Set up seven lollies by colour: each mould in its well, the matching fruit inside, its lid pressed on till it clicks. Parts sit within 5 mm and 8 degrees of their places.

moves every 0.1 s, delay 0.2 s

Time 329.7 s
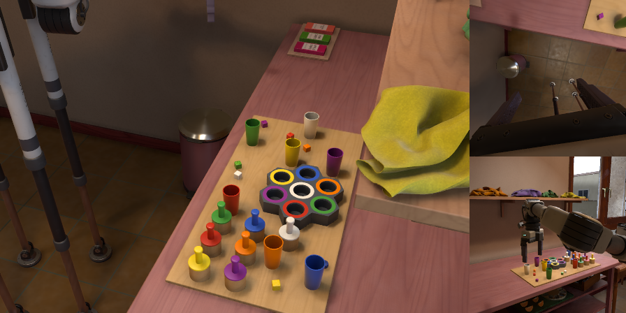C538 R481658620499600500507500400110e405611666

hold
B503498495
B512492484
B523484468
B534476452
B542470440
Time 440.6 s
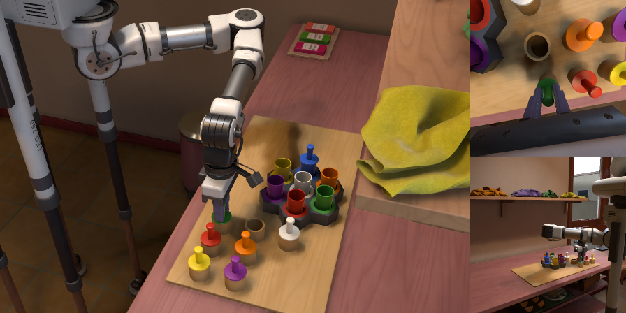C538 R490709462500600500468500405019e506638550

hold
R500500500500500500497
hold
R500500500500500500497
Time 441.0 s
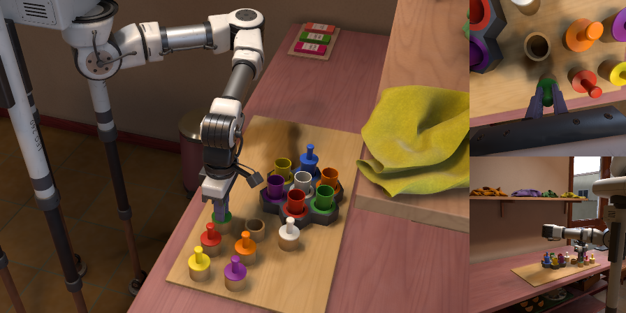C538 R490709462500600500468500405016e506638550

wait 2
R500492500
R501482500
R505466501
R511456502
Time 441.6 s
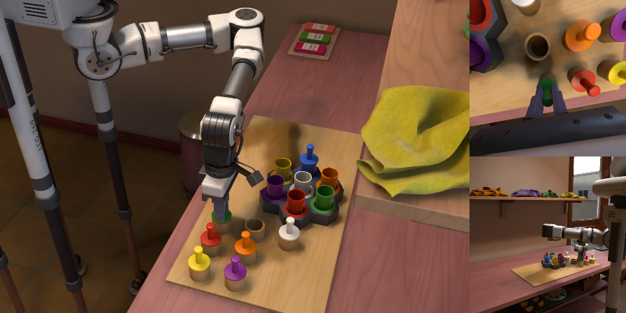C538 R490704462500600500468500405016e506636550

R523455504
R535461506
R546471508
R552481510
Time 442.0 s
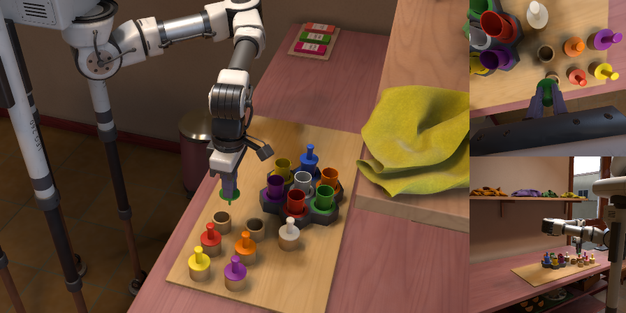C538 R501687463500600500468500405016e504628553

R556491510
R557496510
R557500510
R556502510
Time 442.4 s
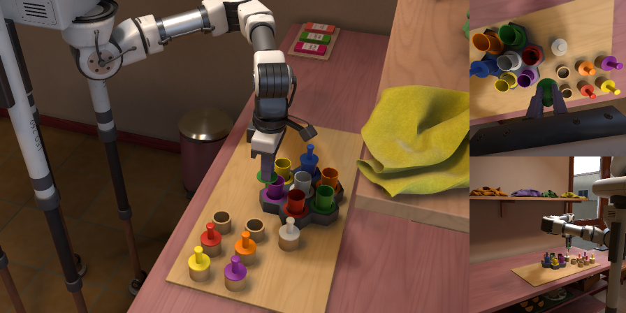C538 R521683467499600500468500405016e503627555

R554505510
R550507509
R537510506
R522513503
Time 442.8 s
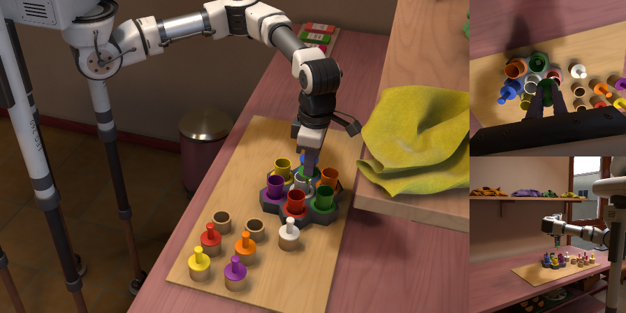C538 R545685471499600500468500405016e504629552

R509513501
R502510501
R500506500
hold
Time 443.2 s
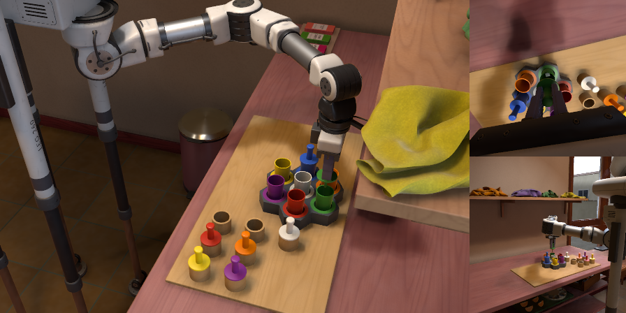C538 R549689472500600500468500405017e505631550

hold
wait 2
R500508499
R501516499
R501520500
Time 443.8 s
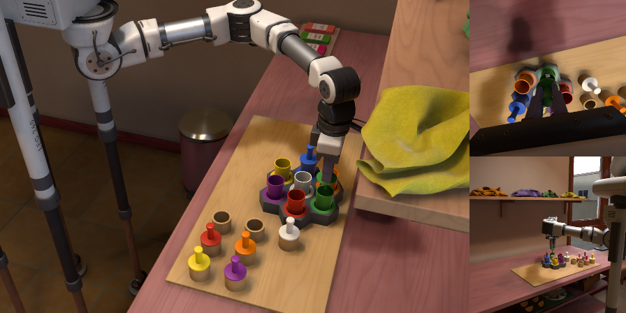C538 R549690471500600500468500405017e505632551

R501517500
R500512500
R500509500
R500509500
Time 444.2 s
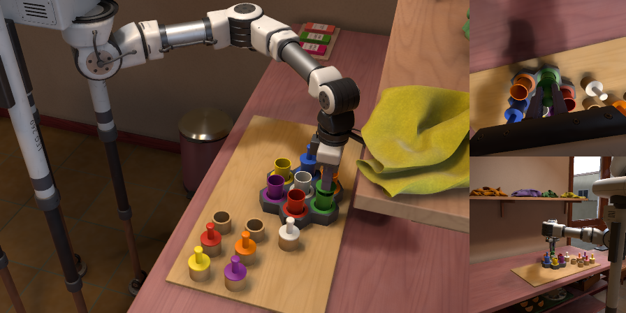C538 R549697471500600500468500405017e505635550

R500511500
R500512500
R500515500
R500516500
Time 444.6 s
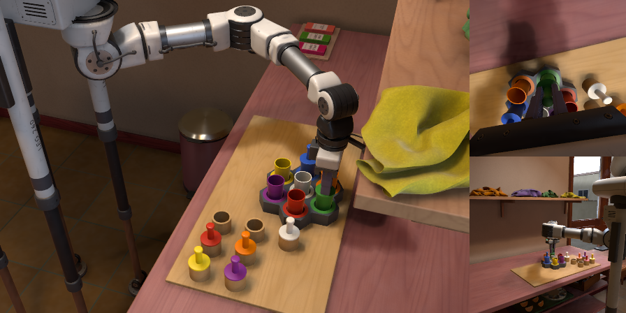C538 R549699471500600500468500405017e505636550

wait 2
R500509500
R500504500500500501515e500504501
R500503500e500505501
hold
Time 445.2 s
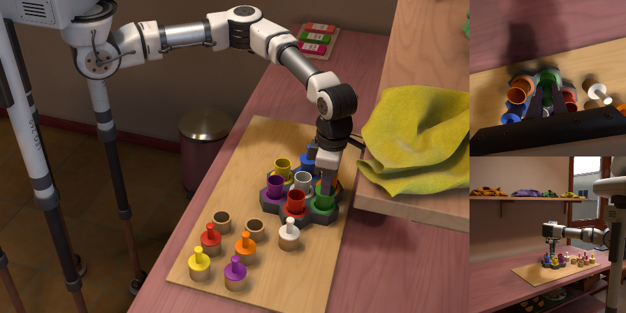C538 R549699471500600500468500405017e505637550

hold
R500503500
hold
hold
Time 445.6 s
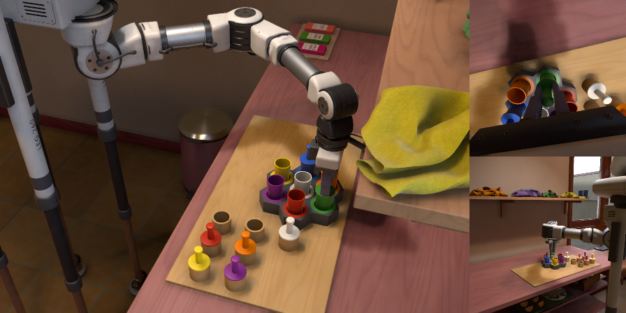C538 R549699471500600500468500405031e505637550

hold
R500494500
R499483500
R498465498
R494455495500500500497
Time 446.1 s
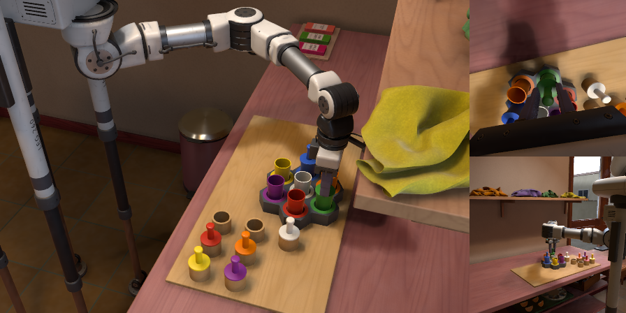C538 R549695471500600500468500405032e505636551

R488464488
R482483481
R474505472
R468519466
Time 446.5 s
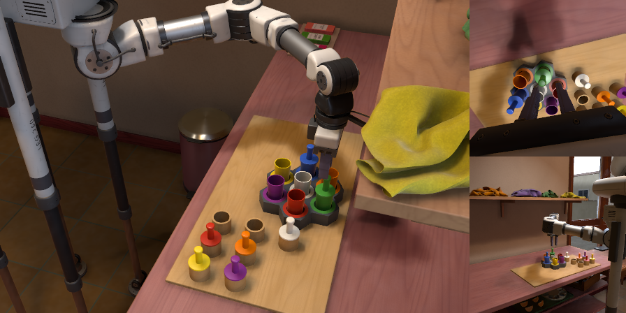C538 R545683467500600500468500405029e505629548

R465528463
R467528465
R474524474
R484517484
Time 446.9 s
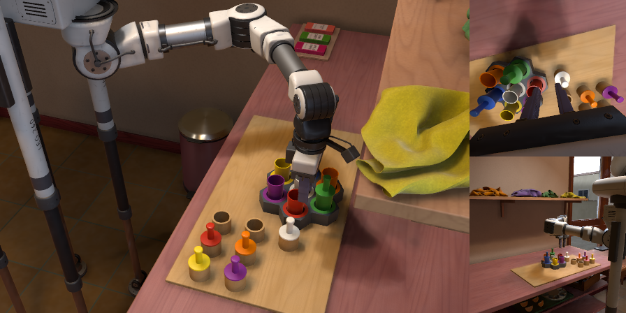C538 R531692453500600500468500405029e507632540

R493509493
hold
hold
R500500500
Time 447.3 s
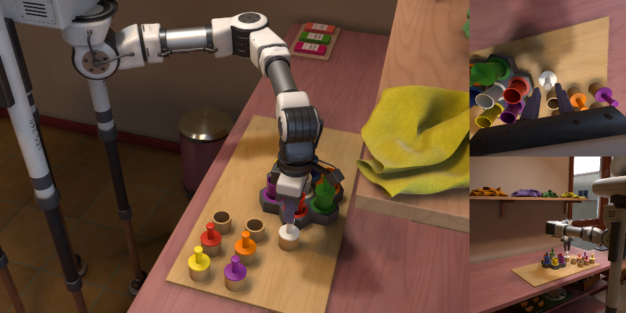C538 R527697449500600500468500405029e508635537

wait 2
R500509500
R500519501500500500497
R500525500
R501524500
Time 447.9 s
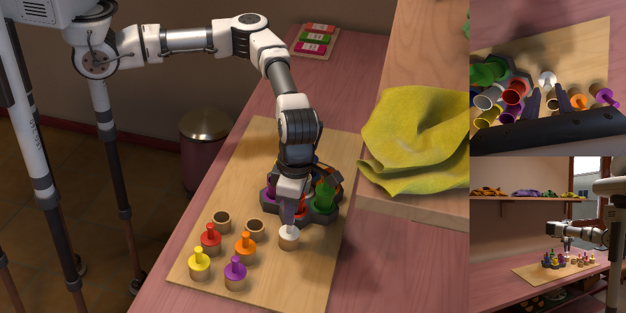C538 R527702449500600500468500405029e508636537

R500519500500500500497
R500513500
R500506500500500500497
hold
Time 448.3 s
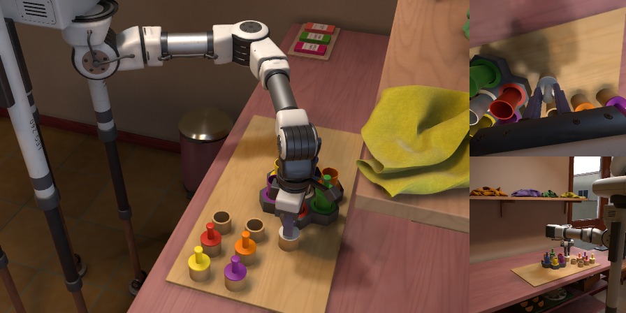C538 R527709449500600500468500405020e508640537

R500500500500500500497
hold
R500500500500500500497
hold
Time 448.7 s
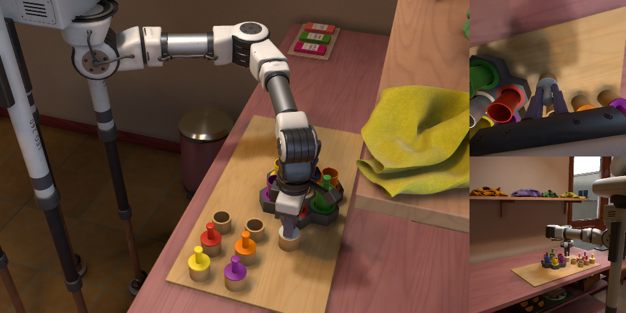C538 R527709449500600500468500405017e508641537

R500499500500500500497
R500492500
R500481501
R501466504
R503454510
R507453523
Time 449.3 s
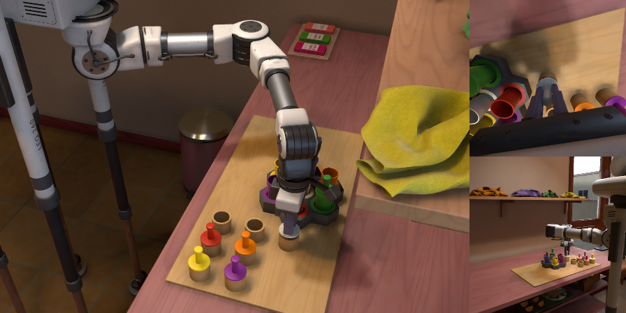C538 R527704449500600500468500405017e508637537

R510459535
R514473546
R516485552
R516497554e487502542
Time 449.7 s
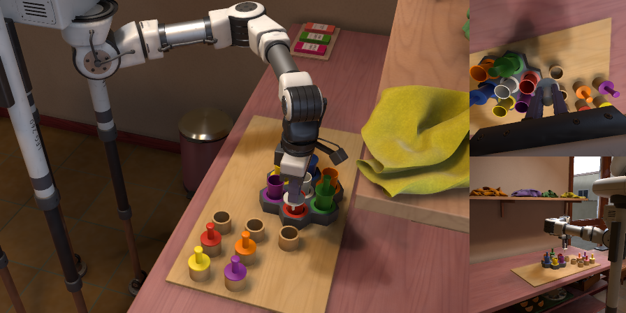C538 R531685462500600500468500405017e505628549

R515503551e487507538
R511509537
R507512521
R503513508
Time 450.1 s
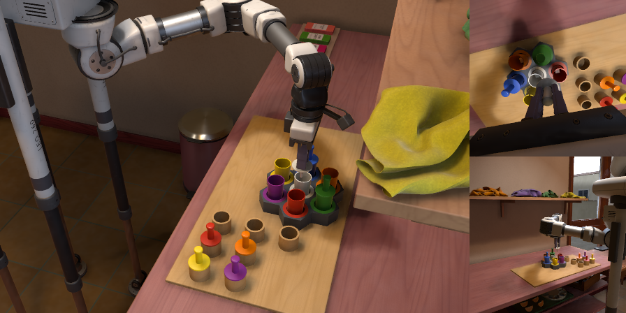C538 R537685482500600500468500405017e500630564

R501511502
R500506500
hold
hold
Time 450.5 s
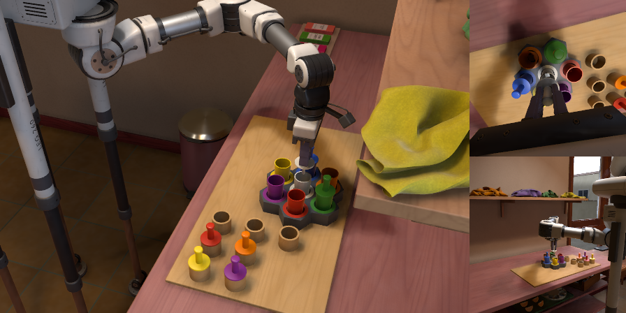C538 R538690484499600500468500405017e500632566

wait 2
R500508499
R500516500
R500520500
R500517500
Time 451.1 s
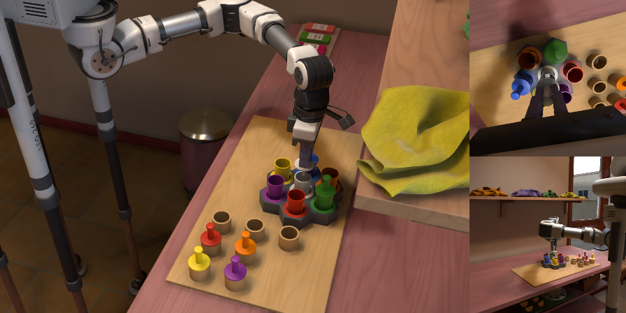C538 R538692484500600500468500405017e500634566

R500512500
R500509500
R500509500
R500510500
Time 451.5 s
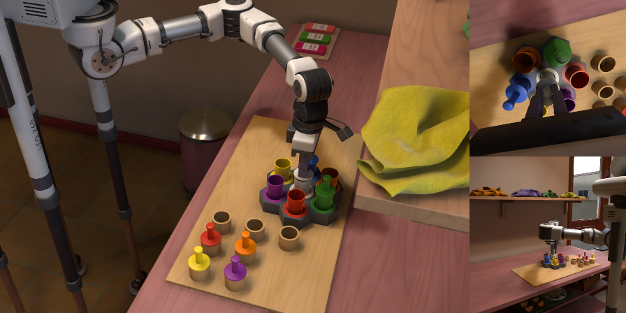C538 R538698484499600500468500405017e500636566

R500512500
R500515500
R500516500501500500500
hold
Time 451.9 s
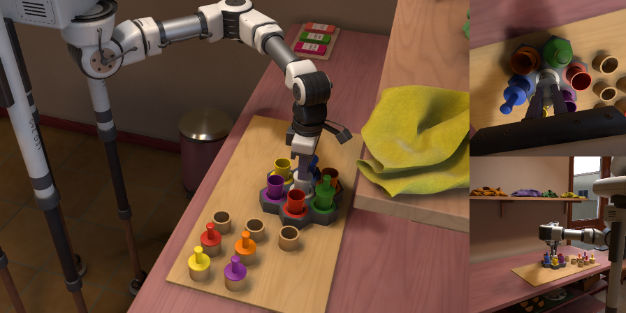C538 R537699484500600500468500405017e500637566

hold
hold
R500508501
R500502501500500501511
R500501501
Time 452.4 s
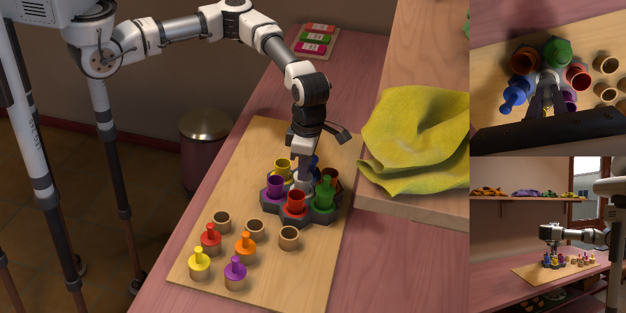C538 R537699484501600500468500405017e500637566

hold
hold
R500501500
hold
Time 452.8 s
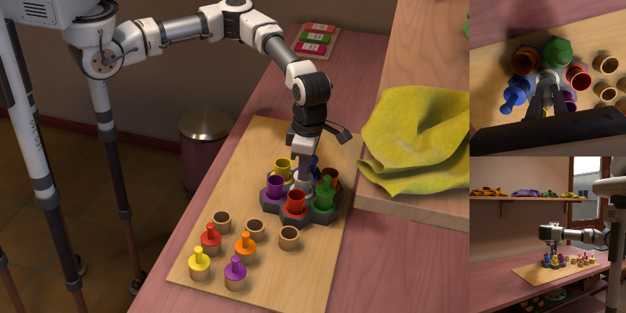C538 R537699484500600500468500405028e500637566

hold
hold
R500493500
R499482499
R498465497
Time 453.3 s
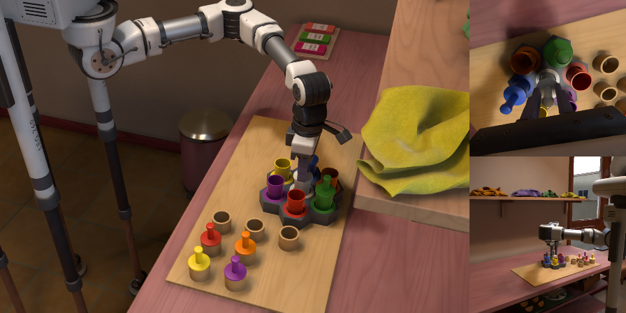C538 R537698484500600500468500405028e500636566

R495456493
R489463486
R482478477
R474495466
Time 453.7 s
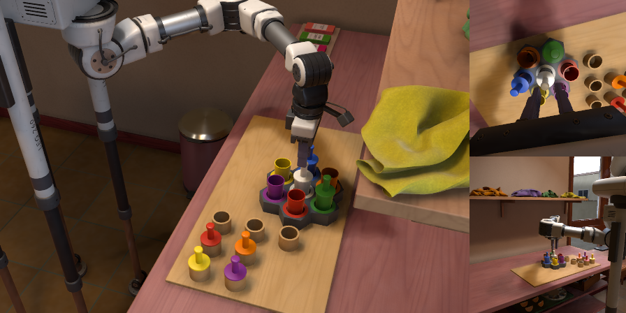C538 R535683481500600500468500405028e500628564

R468505458
R465511454
R465512453
R464513453
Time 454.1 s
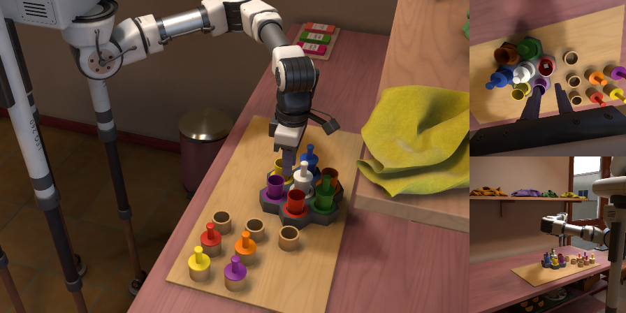C538 R523684465500600501468501405028e504627553

R465515454
R467518456
R470521461
R478520472
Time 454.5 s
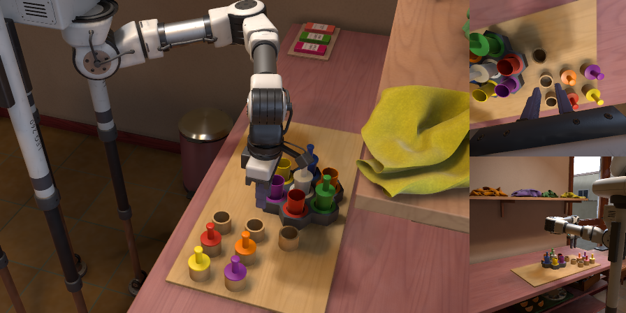C538 R509690447500600501468501405028e507629537

R488517485
R496510494
hold
hold
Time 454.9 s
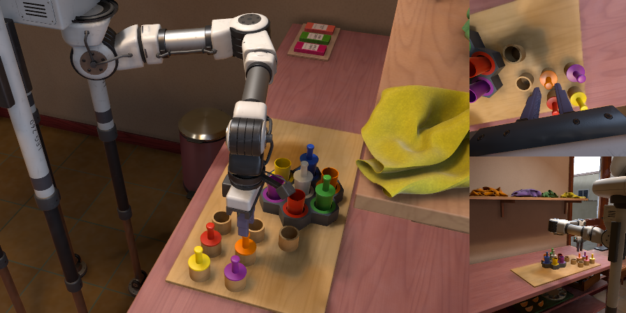C538 R502697439500600501468501405028e508632528

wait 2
R501510500
R501519500500500500497
R501525500
R500523500e502517500
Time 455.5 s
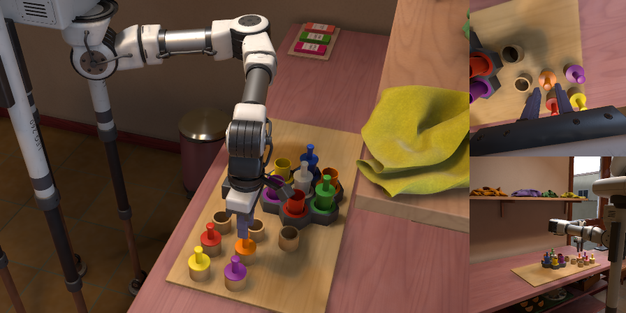C538 R503700439500600501468501405028e508634528

R500520500e501515500
R500513500500500500497e501509500
R500507500e500504500
R500502500500500500497
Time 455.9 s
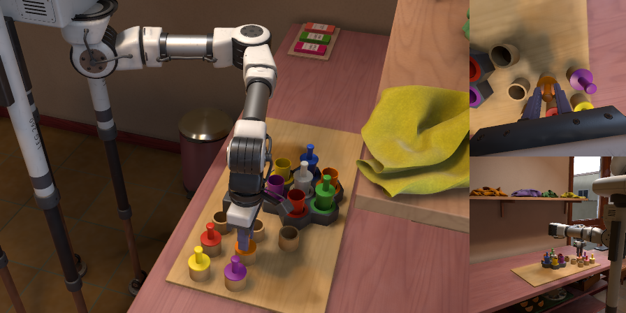C538 R503708439500600500468500405022e508640528

hold
R500500500500500500497
hold
R500500500500500500497
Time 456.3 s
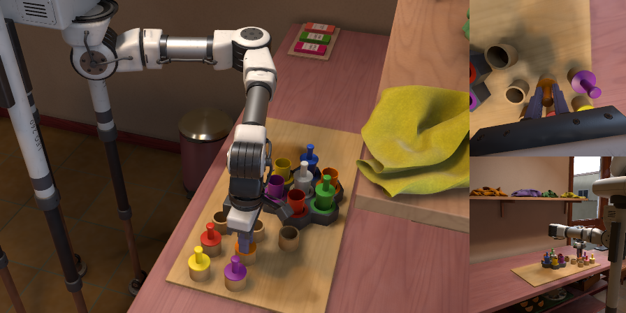C538 R503709439500600500468500405017e508640528

R500499500
R500492500500500500497
R501482501
R503467504
R508456508
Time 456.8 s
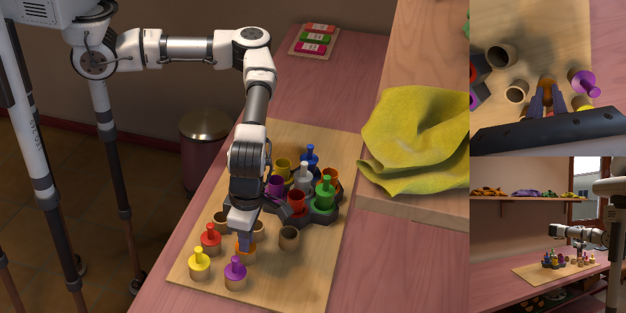C538 R503706439500600501468500405016e508638528

R517454516
R525459524
R533470532
R538479536
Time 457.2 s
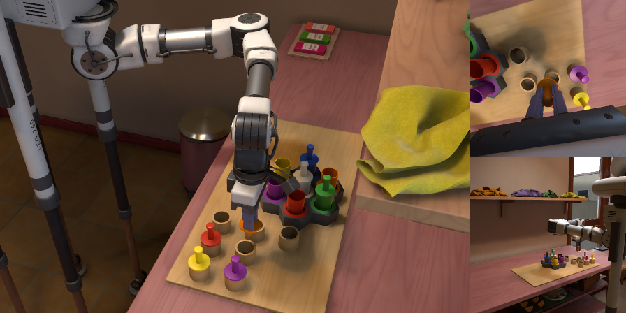C538 R508690443500600500468500405016e508629535

R541488539
R541493540
R542496540
R541498540
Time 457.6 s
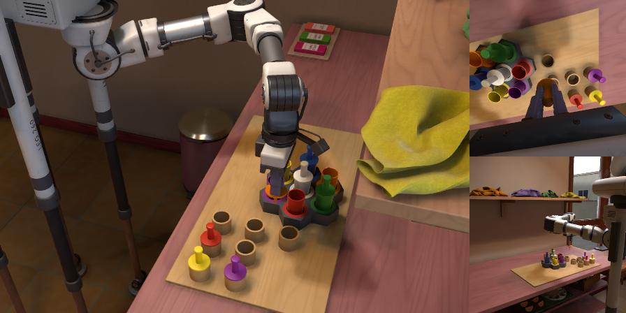C538 R525682460500600500468500405016e505627548

R541500540
R541502540
R540506538
R536511535
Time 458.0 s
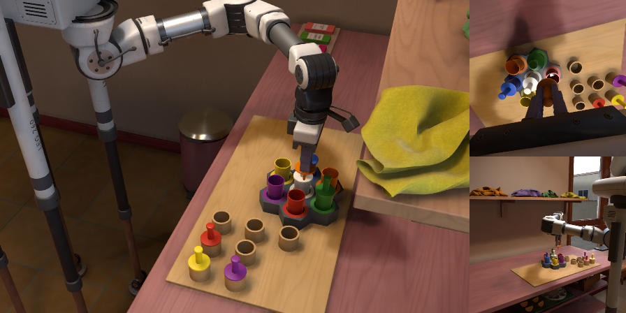C538 R540681474500600500468500405016e503628557

R526514524
R514515513
R505513504
R501511501
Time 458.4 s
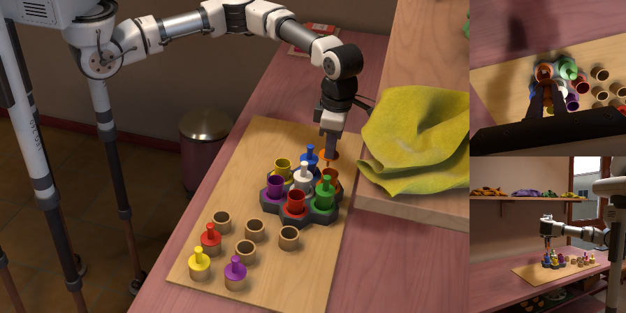C538 R553686486499600500468500405016e502631560

R500506500
hold
hold
hold
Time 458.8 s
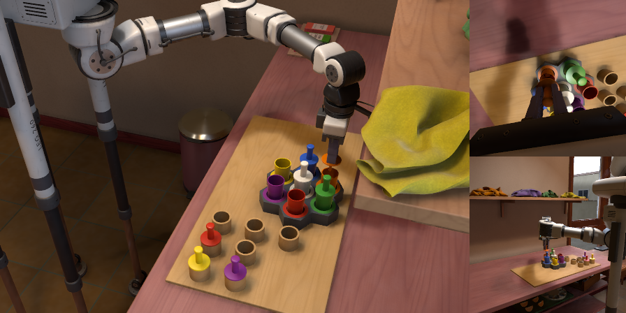C538 R554690487500600500468500405017e502632561

hold
R500508500
R501516500
R501520500
R501517500
R500513500
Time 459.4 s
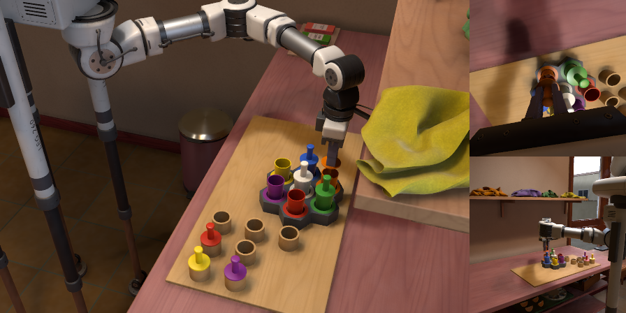C538 R554695487500600500468500405017e502635561

R500509500
R500508500
R500510500
R500511500
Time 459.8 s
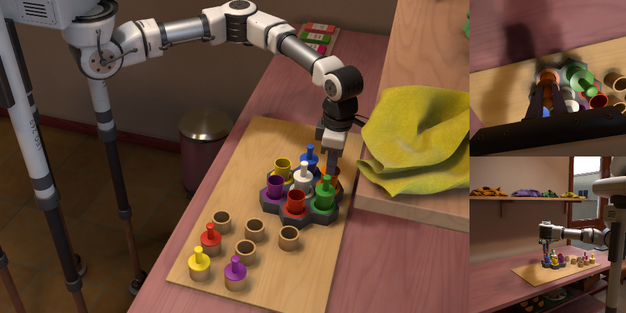C538 R554699487500600500468500405017e502637561

R500514500
R500515500
hold
hold
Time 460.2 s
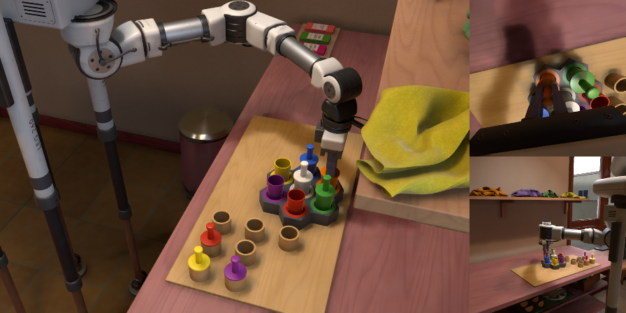C538 R554699487501600500468500405017e502637561

R500508501
R500502501500500501511
R500501501
hold
hold
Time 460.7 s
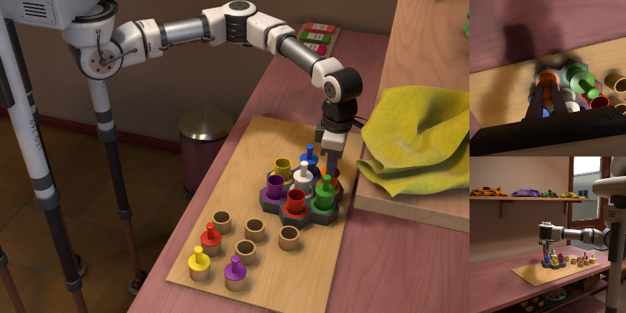C538 R554699487500600500468500405019e502637561

hold
R500501500
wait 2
R500494500
R500484500
R498469498
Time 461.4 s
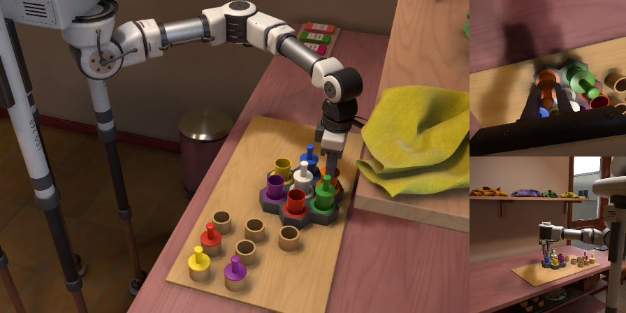C538 R554699487500600500468500405028e502637561

R496459495
R491461490
R485472483
R476489473
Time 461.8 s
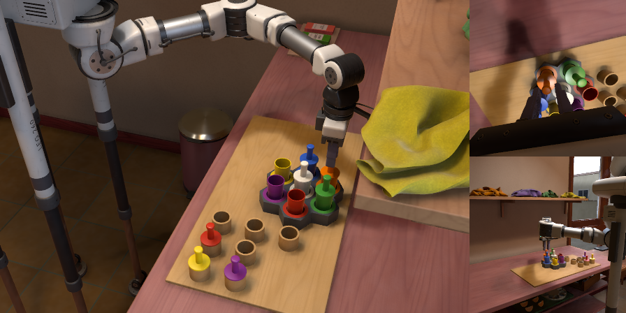C538 R553686486500600500468500405028e502629560

R470502465
R466509461
R465510459
R464510459e508506474
